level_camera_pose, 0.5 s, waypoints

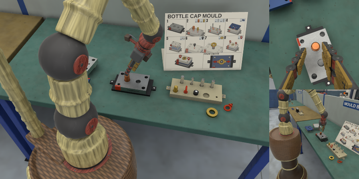R -36 821 862, -35 91 20, 50 0 86, 39. Base. Camera 1807, -1 75 67, 100 2 0
R491705466465591520550500586039 B500500500

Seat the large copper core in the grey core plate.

R486705468500600500550500587039
